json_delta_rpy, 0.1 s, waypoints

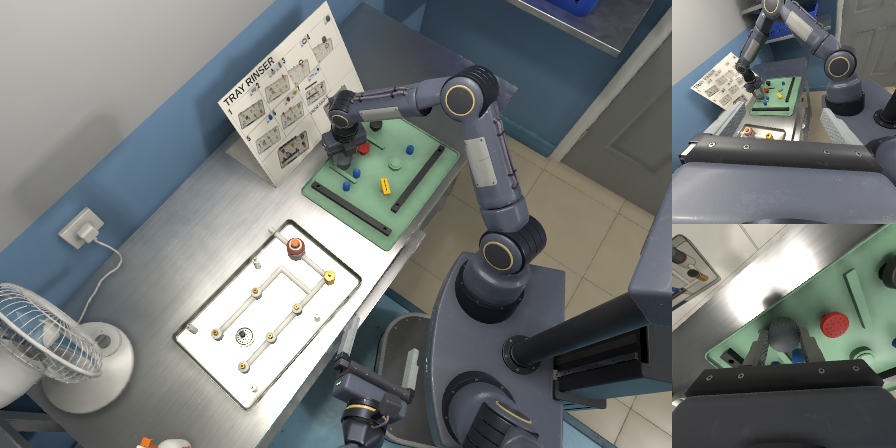R 487 -446 36, 0 0 -100, -81 -58 0, 43. L 321 99 376, -9 -94 -34, -92 21 -34, 110. Camera 390 261 1217, 6 -39 -92, -98 -20 2

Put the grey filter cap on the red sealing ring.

{"right": {"position": {"x": 5.3, "y": 24.1, "z": 63.3}, "rotation": {"roll": 0.2, "pitch": -0.2, "yaw": 9.0}, "grip": 0.30}, "left": {"position": {"x": -0.1, "y": 0.0, "z": -0.6}, "rotation": {"roll": 0.1, "pitch": 0.0, "yaw": 0.0}}}
